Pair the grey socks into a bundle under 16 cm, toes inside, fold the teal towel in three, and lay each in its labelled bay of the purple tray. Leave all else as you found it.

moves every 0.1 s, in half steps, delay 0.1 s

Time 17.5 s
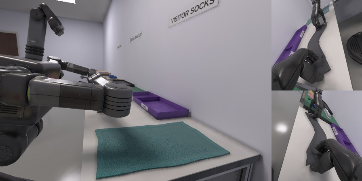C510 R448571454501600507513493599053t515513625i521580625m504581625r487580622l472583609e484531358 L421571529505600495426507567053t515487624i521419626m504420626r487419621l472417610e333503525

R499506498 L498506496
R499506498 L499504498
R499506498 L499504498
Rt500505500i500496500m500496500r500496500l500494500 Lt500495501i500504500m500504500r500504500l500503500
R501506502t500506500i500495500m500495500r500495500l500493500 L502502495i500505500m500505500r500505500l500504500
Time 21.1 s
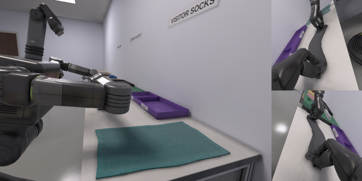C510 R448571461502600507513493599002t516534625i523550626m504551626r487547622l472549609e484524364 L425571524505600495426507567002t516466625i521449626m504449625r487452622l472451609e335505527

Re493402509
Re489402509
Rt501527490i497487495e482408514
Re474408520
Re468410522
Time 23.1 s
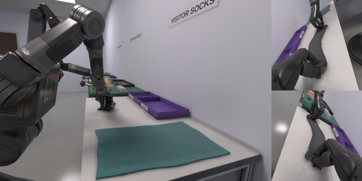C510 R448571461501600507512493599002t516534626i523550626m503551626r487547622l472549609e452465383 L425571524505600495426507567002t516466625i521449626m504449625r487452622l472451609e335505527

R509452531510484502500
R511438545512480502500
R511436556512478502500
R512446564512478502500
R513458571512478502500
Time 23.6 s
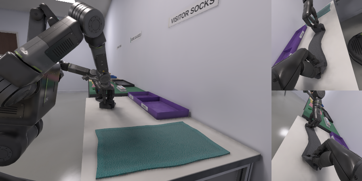C510 R451557474498599516495484599001t517534626i523550626m503550626r487547622l472549609e453465381 L425571524505600495426507567002t516466625i521449626m504449625r487452622l472451609e335505527

R507474578512480502500
R497492580512480503500e524556542
R482512575512480503500e528568545
R472530568512480502500
R468542557512480502500
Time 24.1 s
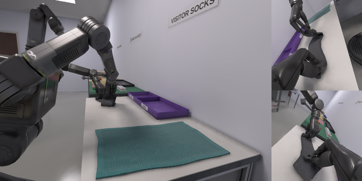C510 R448557494492597524477475594001t517534626i523550626m503550626r487547622l472549609e458479392 L425571524505600495426507567002t516466625i521449626m504449625r487452622l472451609e335505527

R471546545512480502500
R482544529513482501500
R488534518512484502500t500525491i496488495m501494497r500501500l500501500
R494518507507490501500t499514495i498497499m501502499r500508500l498507501
Rt498499498i499510500m501512500r500513500l499514501
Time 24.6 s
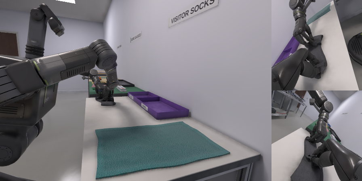C510 R443567502486594530464467587002t516535625i521552626m503551626r487549622l472551609e463495397 L425571524505600495426507567001t516466625i521449626m504449625r487452622l472451609e335505527

Rt499491499i500515500m501516500r500514500l501515500
Rt499489499i499517499m501514499r500514500l501513500
Rt499492500i500509499m500507500l501508500
Rt500497500i500502499m500502500
hold
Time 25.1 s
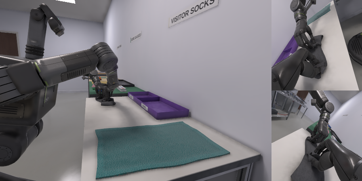C510 R443567502487594531464466587027t515526624i521569625m504568625r487567622l472569610e464496397 L425571524505600495426507567002t516466625i521449626m504449625r487452622l472451609e335505527

Ri500499500
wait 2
R502474490
R507450482500502500500
R513432469498508501500
R515430454496516502500
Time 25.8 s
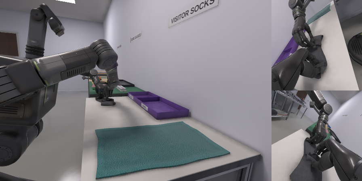C510 R445559499487594531466467588027t515526624i521568625m504568625r487568622l472569610e463488393 L425571524505600495426507567001t516466625i521449626m504449625r487452622l472451609e335505527

R523434436494526502500
R530448422493534503500
R535462414491538504500
R536472411491540504500
R537476408491540504500
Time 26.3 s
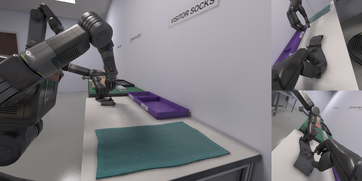C510 R453547479493596528495472596027t515526624i521568625m504568625r487568622l472569610e458467376 L425571524505600495426507567001t516466625i521449626m504449625r487452622l472451609e335505527

R536478411491538504500t500497500i500503500m500503500r500504500l500504499 L499500498
R532484421491536504500t500494500i500507500m500506500r500507500l500508499 L506486493501506502500
R528492432493534503500t500494500m500506500l500507500 L512468486501510502500
R528498432493532503500 L518454481503512501500
R530498427493530503500e468470466 L522448480503512501500
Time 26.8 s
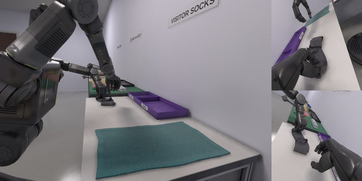C510 R462544459498597523527479594040t515520624i521574625m504574625r487575622l472577609e449455363 L427566522504600496430506571001t516465625i522449626m504449625r487452622l472451609e337506528

R530496422493532503500e471472462 L525446476503512501500
R530498422493532503500e470474465 L527448476501512502500
R531498424493532503500e467476468 L530452472501512502500
R531498424491532504500e467480468 L533458471501512502500
R531498424491530504500e469482468 L535464466502512499500
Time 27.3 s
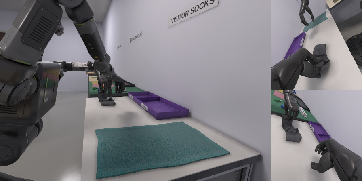C510 R470543439501599517554486583040t515519624i521574625m504574625r487575622l472577609e442449352 L435554516502600497438504578001t516465625i522449626m504449625r487452622l472451609e345513532

R530498422493530503500e475486467 L538472462502512499500
R532498421492532501500e483490459 L540480457503512501500
R530498422493532503500e495500452 L539488453501512502500
R532500421493532503500e506508443 L533500449501512502500
R531498424493532503500e514516435 L528512449503512501500
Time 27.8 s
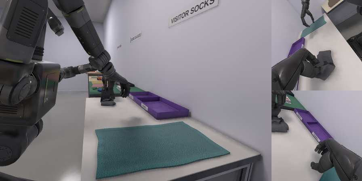C510 R478543421502599511573492567040t515519624i521574625m504574625r487575622l472577609e440448339 L444550507501600497446503584001t516465625i522449626m504449625r487452622l472451609e361525537

R530498422493532503500e519524431 L523524451503512501500
R531498424493532503500e521530431 L518534455503512501500
R529496425493532503500e519532433 L512540462502512499500
R527498430493532503500e519534442 L511542469500512500500
R523498440492532501500e518528460 L508536477501512502500
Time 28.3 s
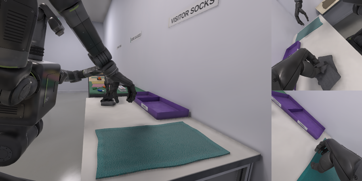C510 R486543401501600504590497544040t515519624i521574625m504574625r487575622l472577609e445456321 L449558496500600500455501589001t516465625i522449626m504449625r487452622l472451609e370532537

R518498455492530501500e515520479 L504530483501512502500t501478492
R511496476494520502500e508508492 L501516491t500485495i499505498m501500499r500495501l499495501
R502498490498508501500e504504498 Lt499500498i499492500m500490500r499485501l498486501
L499498498502500499500t499510500i500483500m500487500r500482501l500480501
Lt499513500i500483499m500484500r501488499l501485500
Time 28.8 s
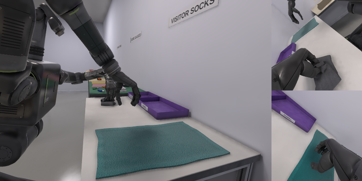C510 R489543394500600500596500527040t515519624i521574625m504574625r487575622l472577609e447459318 L450564493499600500461500592006t516465623i521444626m504443625r487443623l471442610e372534536

Lm500490500r501491499l501491499
Lt500504500i500496500l501496499
hold
L498496496i500501500
L503498486t500499500
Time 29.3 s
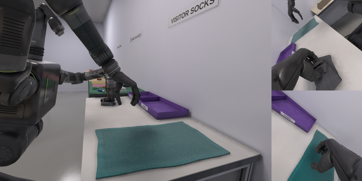C510 R489543394500600500596500528040t515519624i521574625m504574625r487575622l472577609e447459318 L450564493500600500461500592031t515476624i521430626m504430625r488430622l472429609e373534536

L509500475
L511502469
L511500469
L511500469
L508500473
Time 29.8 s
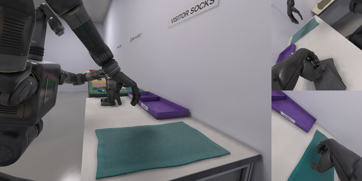C510 R489543394500600500596500528040t515519624i521574625m504574625r487575622l472577609e447459318 L453564487499600500461499592030t515476624i521431625m504430625r488430622l473429609e378537536

L506500482
L501498493
hold
hold
hold
R505502485e509516481 L500472496t500504500i500496500m500496500r500496500l500495500
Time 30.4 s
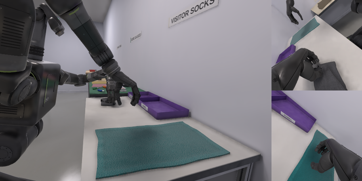C510 R489543394500600500596500528040t515519624i521574625m504574625r487575622l472577609e447459318 L454565485500600500461499592030t515476624i521431625m504430625r488430622l473429609e380538535

R512506471e517534458 L503448488500498500500t500505500i500495500m500495500r500495500
R514510457e519548442 L513436464500488500500l500496500
R517514452e516554439 L524444440500476500500
R519514448e510558437 L535462418500468500500
R521514448e504562438 L540480409500464500500
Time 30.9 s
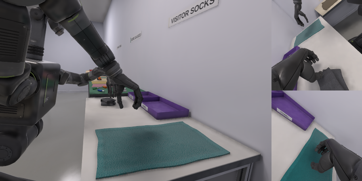C510 R493545385500600500596500528040t515519624i521574625m504574625r487575622l472577609e451470304 L458553476500600500451500587040t515480624i521426625m504425625r488425622l472424609e391536534

R520512446e500566437 L541492402500462500500
R520512446e497568441 L541498402499462498500
R519512448e494566446 L541502402499462498500
R519514448e490564450 L542506404499462498500
R519514448e488566455 L541506407499462498500
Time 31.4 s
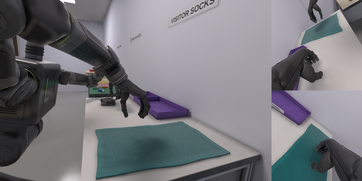C510 R499549372500600500596500528040t515519624i521574625m504574625r487575622l472577609e449488289 L469552451499600500425499566040t515480624i521426625m504425625r488425622l472423609e414537524

R519514448e485566459 L541506407500462500500
R519514448e482562462 L542504404500462500500
R518516451e480556467 L540504405499462498500
R518520451e479554472 L540506405499462498500
R517522454e482552477 L540508405499462498500
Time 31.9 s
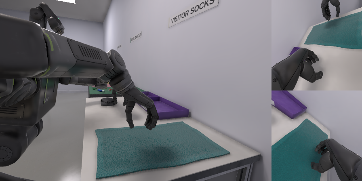C510 R504554358500600500596500528040t515519624i521574625m504574625r487575622l472577609e444504279 L481554426500600500407500537040t515480624i521426625m504425625r488425622l472423609e438536502

R518524455e480548478 L540506409499462498500
R516528456 L540512409499462498500e555470399
R514534461 L539520412500462500500e546470398
R512536467 L536528415499464498500e534482396
R507540480e491524493 L527542430499470498500e522488414
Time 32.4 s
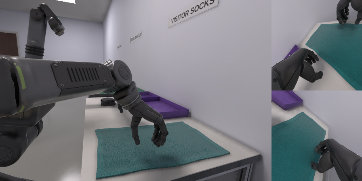C510 R510563346500600500596500528040t515519624i521574625m504574625r487575622l472577609e439513275 L493559400500600500400500501040t515480624i521426625m504425625r488425622l472423609e451530476

R504538490 L520550450499476498500e514480440
R500532496 L511548476e507478471
R498520501 L504540494e503484492
R497510503 L497524503e500492500
L496508502500500500500
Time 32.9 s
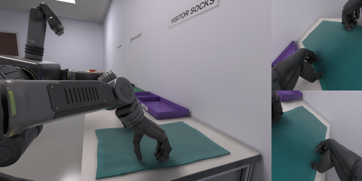C510 R510571344500600500596500528040t515519624i521574625m504574625r487575622l472577609e439516275 L496571393500600500401500490040t515480624i521426625m504425625r488425622l472423609e453526469

R498498501
hold
hold
hold
R497496503 L497496503
R496496506 L496498506
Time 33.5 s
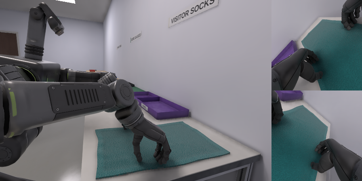C510 R510571344500600500596500528040t515519624i521574625m504574625r487575622l472577609e439516275 L496571393500600500401500490040t515480624i521426625m504425625r488425622l472423609e453526468

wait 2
R498496501
hold
R498498501
R498502501 L498500501
R498504501 L498502501
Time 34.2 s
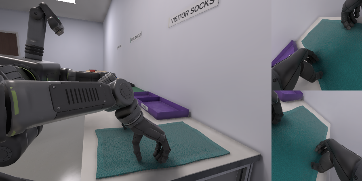C510 R510571345500600500596500528040t515519624i521574625m504574625r487575622l472577609e439515275 L496571394500600500401500490040t515480624i521426625m504425625r488425622l472423609e453526469

R498504501 L498506501
R498504501 L498506501
R498504501 L498506501
R498504501t500505500i500496500m500495500r501494500l500496500 Lt500495500i500504500m500504500r500505500l500505500
hold
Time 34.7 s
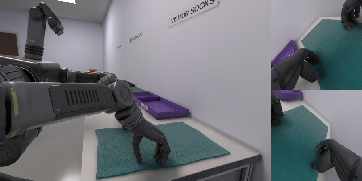C510 R510572345500600500596499528040t515519624i521574625m504574625r487575622l472577609e439516275 L496572394500600500401501490040t515481624i521426625m504426625r488426622l472424609e453527469

R496506502t500505500i500496500r500494500l500496500 Li500504500m500504500r500505500l500505500
Rt500504500i500496500m500496500r500494500l500495500 L496506502t500496500i500504500m500504500r500505500l500505500
Rt500504500i500496500m500496500r500494500l500495500 Li500504500r500505500l500505500
Rt500504500i500496500m500496500r500494500l501495500 L496504502t500496500i500505500m500504500r500505500l500505500
R497504499t500504500i500496500m500496500r500494500l501494500 Lt500496500i500505500m500504501r500505500l500505500
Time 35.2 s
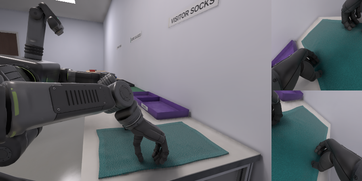C510 R510572345501600500596499528028t515525624i521568625m504567625r488564622l472569609e439516275 L496572393501600500401501490029t515476624i521432625m504432625r488435622l472433609e453527469

Rt500505500i500496500m500496500r500494500l500494500 Lt500496500i500505500m500504501r500505500l500505500
Rt500505500i500496500m500496500r500494500l500495500 Lt500496500i500505500m500504500r500505500l500505500
Rt500506500i500495500m500496500r500494500l500494500 Lt500495500i500505500m500505500r500505500l500505500
Rt501506500i500495500m500496500r500494499l500494500 Lt500495500i500505500m500505500r500505500l500505500
Rt501507499i500495500m500496500r500494499l500494500 Lt500495500i500506500m500505500r500506500l500505500
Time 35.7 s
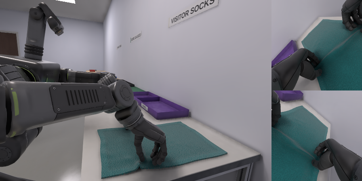C510 R510572345501600500596499528018t514529625i521563625m504562625r488554622l472560610e439516275 L496572393501600500401501490017t515471624i521439626m504438625r488442622l472441609e453527469

Rt501507499i500495500m500496500r500494500l500494500 Lt500495500i500506500m500505500r500506500l500505500
Rt500506500i500495500m500496500l500494500 Lt500495500i500506500m500505500r500506500l500505500
Rt500505500i500494500m500496500r500497500l500494500 Lt500494500i500506500m500505500r500506500l501505500
Rt500506500i500494500m500495500 Lt500493500i500507499m500505500l501505500
Rt500507499i500493499m500495500 L496504502t500492499i500508498m500505500
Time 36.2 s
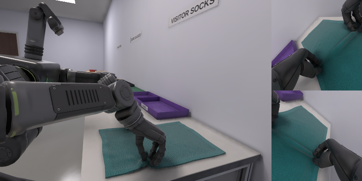C510 R510571345501600500596499528006t515535625i521556626m504557626r487547622l472550610e439516275 L496571393501600500401501490005t515466625i522447626m504446626r487452622l472449609e453527469

Rt500503499i500492498m500495500 Lt500496499m500506500
Ri500495499m500494500 Li499503499m500506500
R496506500t500511497i499494498m500498498 Lt500491498i499505499m500502499
Rt501518495i499492497m500497498 Lt501483495i499508497m501502497
Rt502524492i499489495m500496497 Lt502477493i498511496m501504497
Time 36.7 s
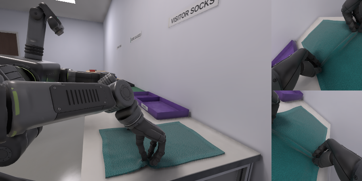C510 R510571345501600500596499528003t515535625i521552626m504554626r488547622l472549610e440516275 L496571393500600500401500490002t515465626i522449626m504449626r487453622l473451609e453527469

R497504499 Lt502476491i498511495
R497504499 Lt502477492
hold
hold
hold
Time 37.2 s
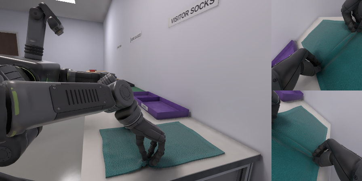C510 R510571345500600500596500528002t516537625i522554626m504556626r488547622l472549610e439516275 L496571393500600500401500490000t514462625i521447626m504448626r487453622l473451609e453527469

R500480500 L502480504501500497500
R504454500501502497500 L507454506500500496500e503462501
R512430503501500493500 L511430506500500494500m500506497e501434502
R516420506501500493500 L514418507500500494500e497418499
R522412510 L522412510500500494500e494418496
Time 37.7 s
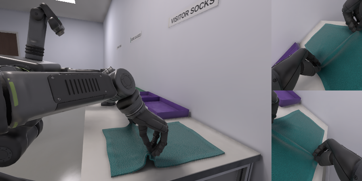C510 R513559345503600501596496527000t513547622i522551625m504552624r488547622l472549610e440514275 L499559394504600500401504490000t514462625i520447626m504448626r487453622l473451609e453515469

R529416512500500496500 L529416512500500496500e494438496
R536422513502500495500t503511495 L536422513500500496500e493448494
R538430512502502495500 L538430512500500494500e490442491
R535440511501500493500r500504500l500504500 L535440511501500493500e490452491
R525454509 L526454511501500493500e494472492
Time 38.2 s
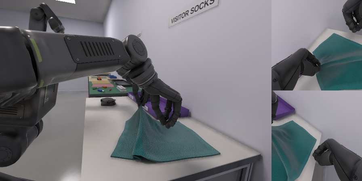C510 R522541348508600502596492527000t513547622i522551625m504553624r488548621l472550610e446506280 L508540397509600501401509490000t514461625i520447626m503448626r487453622l473451609e450500469

R514474507500500496500 L516474506
R506488504t503504499i498495498m500499500
Rt502498501i499498500m500500501
hold
Rt502499500i500497499
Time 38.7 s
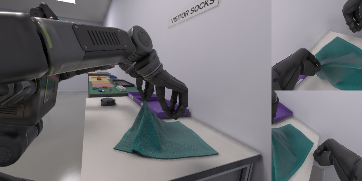C510 R525537349510600503596490527000t513544623i521552626m504553625r488551622l472553610e447504281 L511537398510599501401510490000t514461625i520447626m503448626r487453622l473451609e450499468

R496498502t501501500
Rt502502499m500499499
R496500500 L496500502
Rt502503499
hold
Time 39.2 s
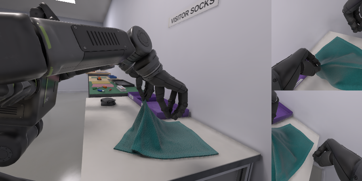C510 R524538349510600503596490527000t512542623i521549625m504552625r488551622l472553610e446505280 L510538398510599501401510490000t514461625i520447626m503448626r487453622l473451609e450499468

Ri501501500
Rt502502499
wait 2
R519498514501502497500 L521500513498500496500
R542500523502502495500 L547502524500502494500
R562506533501502493500t501502499i500502500 L567504535500502494500
R567508535501502493500 L573506534500502494500
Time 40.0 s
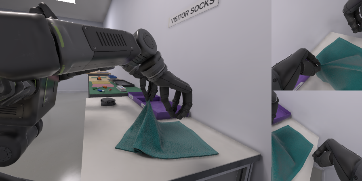C510 R534539353513599503596487526000t512542623i522548625m504552625r488551622l472553610e452502285 L521538402514599501401514491000t514461625i520447626m503448626r487453622l473451609e450501469

R569510534501504491500 L575508533501502491500e503514497
R567514530502504490500e539486540 L572514532501504491500
R565524525503502492500 L571518529501504491500
R566530522501502493500 L572528526501502491500
R562538519501502491500 L569538521501502491500
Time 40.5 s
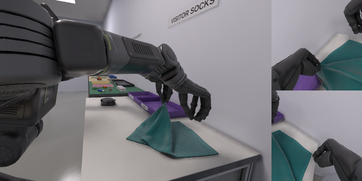C510 R551544360518598504595481523000t512542623i522548625m504552625r488551622l472553610e463500296 L539543409520598501402520494000t514461625i520447626m503448626r487453622l473451609e452507467

R558544514502504490500 L565546516499502492500
R552554510502504490500 L556554513499502492500
R546560511502502490500 L550562511501502491500
R537562510501502493500 L541566511501502491500
R532560508501504493500 L534566509501504491500e503542471
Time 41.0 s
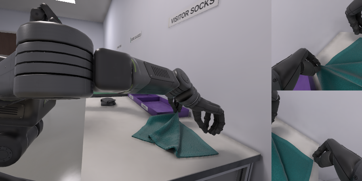C510 R565559363525597506594474521000t512542623i522548625m504552625r488551622l472553610e470506304 L555558413526597501403526496000t514461625i520447626m503448626r487453622l473451609e454518459

R522548506501504491500 L525554507499504492500e500532478
R513538505502502490500i501503501 L515540505499502492500i499514495
R505518502t501497500i502509502m500503500r500504500l500504500 L505522502500500494500t502488495i500508497m501501498r500495500l499495501
R501504502t501489501i502514502m500509501r500511500l500507500 Lt501501498i501496499m501492499r499487500l498487501
Rt501484501i501513501m500513501l500515500 Lt501510499i501486500m500487499r500484500l499480501
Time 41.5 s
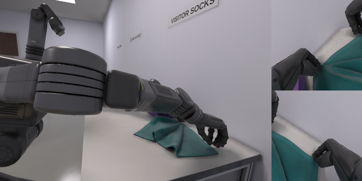C510 R569568364530595506593469519002t513538623i523553627m504556625r487555621l472557610e473511306 L559568414531595500405531497001t515462624i521446626m504446625r487448622l472446610e454523457

R496498502i500513500r500512500l500511500 Lt500512500i500487499m500487500r501489500l501487499
Ri499510498l501507499 Lt500511501r501492500l501493499
Ri499506499l501503499 Lt500504501m500497501l501498499
Rt501500501 Lt500502500i499500500
Ri499500500l500501500 Li500501500
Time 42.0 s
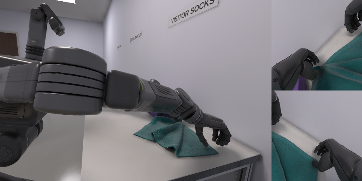C510 R569568364530595506593469519026t514526624i522567626m504566626r487567622l473569609e473511306 L559568414531595500405531497024t515472624i521434625m504433626r488434622l473431609e454524457

Lm500501500
hold
Rt501501500i499499500
hold
Lt500501501
hold
R498496501
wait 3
R494468502499500503500t500496500i500505500m500505500r500504500l500505500 L492470501501500502500t500507500i500495500m500495500r500495500l500495500
R487440501t500490500i500510500m500511500r500510500l500510500 L486442502500500504500t501514499i500489500m500489500r500489500l500489500
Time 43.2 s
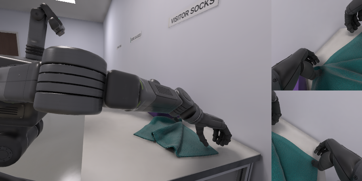C510 R569566364529595506594470519026t515526624i521567626m504567626r487568622l473570609e473510306 L559567414530595501405530497027t515474625i521433625m504433626r488432622l473430609e454523457

R458432498498502505500t500488500i500512500m500512500r500512500l500510500e478462479 L457432501500502506500t501515499i500488500m500488500r500488500l500489500
R423448493498502510500l500507500e470468465 L425446501499502509500t500507500l500492500
R401470492497500512500l500504500e460480452 L402468500500502511500
R390490492498500512500 L391490498498500512500
R388506491498502512500 L386506498499500513500t500499500
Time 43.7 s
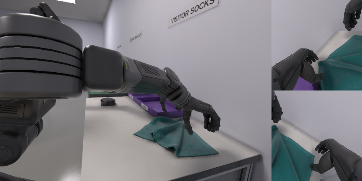C510 R550555362523597504596477518050t515515624i521579626m504579626r487580621l472582609e464504296 L540555413523597500403523498051t515487625i521421625m504421626r488421622l472418609e452513472

R392516491497502512500 L391516498499502513500
R413532494497500514500 L413534500501502513500e492504538
R438550496498500512500e486514482 L439552500501502513500e498514520
R466560497498500510500 L466558501500500511500e501524508
R487544501498500505500 L487546501e500522500
